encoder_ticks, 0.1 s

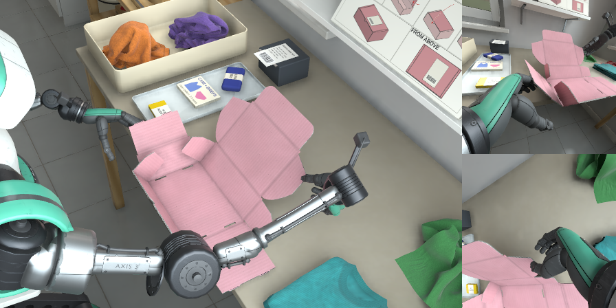R joints 70 19 -18 45 59 -86 53, 683 -181 912, -19 86 -48, 69 -24 -69, 28, tips 15 25 124, 21 68 126, 4 68 125, -13 69 122, -28 71 109. L joints -31 40 18 130 84 -36 6, 390 209 838, 15 -74 -65, -98 -3 -18, 85, tips 15 3 125, 21 -97 125, 4 -97 125, -12 -98 121, -28 -98 106. Torso joints 219. Base. Camera 80 -850 1871, 36 61 -70, 87 -50 1
2842,2267,1838,2556,2723,1070,2648,28,15,25,124,21,68,126,4,68,125,-13,69,122,-28,71,109,1696,2504,2252,3523,3009,1641,2113,85,15,3,125,21,-97,125,4,-97,125,-12,-98,121,-28,-98,106,219,0,0,2048

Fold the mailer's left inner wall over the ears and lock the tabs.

2802,2260,1835,2624,2717,1072,2689,28,15,25,124,21,68,126,4,68,125,-13,69,122,-27,71,109,1696,2504,2252,3523,3009,1641,2113,86,15,4,124,21,-98,125,4,-97,125,-12,-98,122,-28,-98,106,219,0,0,2048
